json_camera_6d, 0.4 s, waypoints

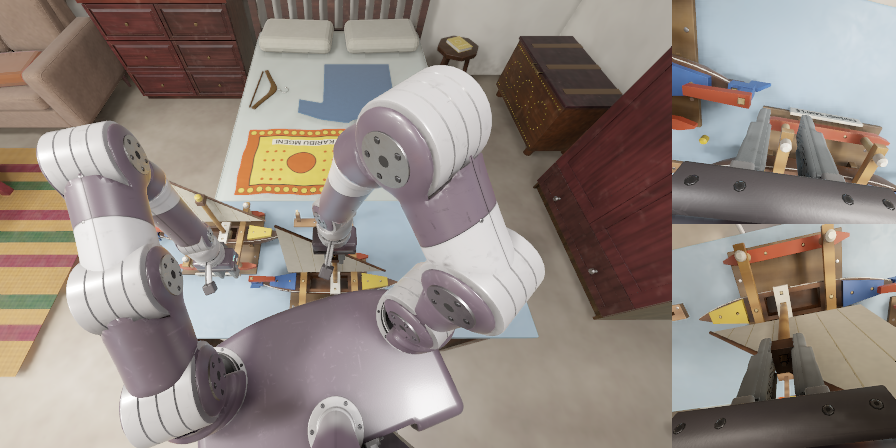R -3 85 687, 0 50 87, -100 0 0, 21. L -311 142 789, 0 50 87, -100 1 0, 30. Base. Head -18 60. Camera 913, 0 -50 -87
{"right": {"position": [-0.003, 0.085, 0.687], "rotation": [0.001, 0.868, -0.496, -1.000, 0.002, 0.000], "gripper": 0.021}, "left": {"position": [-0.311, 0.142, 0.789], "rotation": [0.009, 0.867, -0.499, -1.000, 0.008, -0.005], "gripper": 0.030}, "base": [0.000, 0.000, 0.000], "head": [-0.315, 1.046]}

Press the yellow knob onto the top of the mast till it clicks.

{"right": {"position": [-0.003, 0.084, 0.686], "rotation": [0.001, 0.865, -0.501, -1.000, 0.001, 0.000], "gripper": 0.034}, "left": {"position": [-0.311, 0.142, 0.789], "rotation": [0.010, 0.866, -0.499, -1.000, 0.008, -0.005], "gripper": 0.030}, "base": [0.000, 0.000, 0.000], "head": [-0.315, 1.046]}
